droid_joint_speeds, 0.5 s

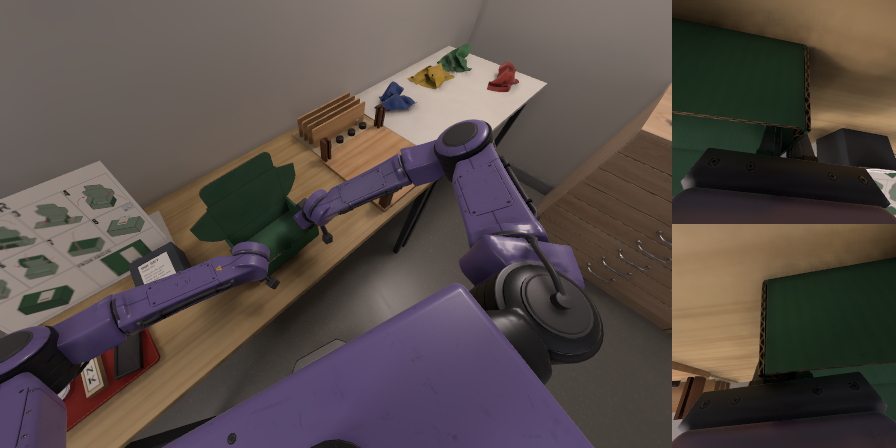R joints 90 37 55 100 -128 -47 88, 564 -133 25, 54 15 -83, -32 95 -4, 14. L joints 67 28 79 105 -118 -104 138, 496 83 36, 54 20 -81, -31 95 3, 13. Torso joints 773. Base. Camera 108 -31 695, 48 -24 -84, -45 -89 0

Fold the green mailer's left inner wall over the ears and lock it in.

[0.00, 0.00, 0.00, 0.00, 0.00, 0.00, 0.00, 0.88, -0.01, -0.01, -0.02, -0.02, -0.04, 0.02, 0.01, 0.88, 0.000, 0.000, 0.000, 0.000]
